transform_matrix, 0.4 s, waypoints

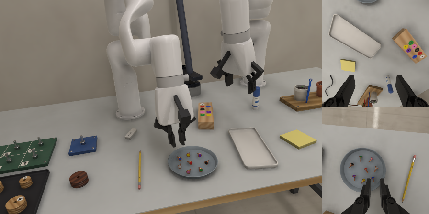R 466 -293 96, 22 -3 -98, -12 -99 1, 19. L 413 -38 185, -3 18 -98, -98 -21 0, 82. Camera 1022 -535 482, -85 31 -43, 37 92 -8
right matrix: 0.968 -0.118 0.220 0.466 -0.114 -0.993 -0.032 -0.293 0.222 0.006 -0.975 0.096; gripper: 0.019
left matrix: 0.211 -0.977 -0.034 0.413 -0.961 -0.214 0.177 -0.038 -0.180 -0.005 -0.984 0.185; gripper: 0.082

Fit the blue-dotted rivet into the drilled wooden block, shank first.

right matrix: 0.969 0.047 0.242 0.467 0.045 -0.999 0.011 -0.284 0.242 0.001 -0.970 0.060
left matrix: 0.572 -0.809 -0.132 0.388 -0.790 -0.587 0.177 -0.050 -0.221 0.003 -0.975 0.159
